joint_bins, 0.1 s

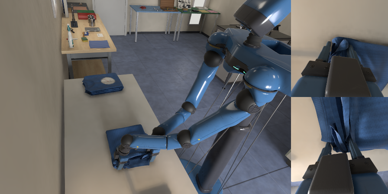R joints -41 16 77 -5 -87 27, 450 87 21, 13 1 -99, 25 -97 3, 58. L joints -8 31 53 -1 -71 23, 654 138 21, 22 -2 -98, 25 -97 7, 55. Torso joints 737. Base. Camera 645 816 1061, -13 -79 -60, -99 8 10

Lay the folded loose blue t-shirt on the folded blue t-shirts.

128 128 128 127 128 128 150 128 129 127 128 129 128 59 128 128 128 128
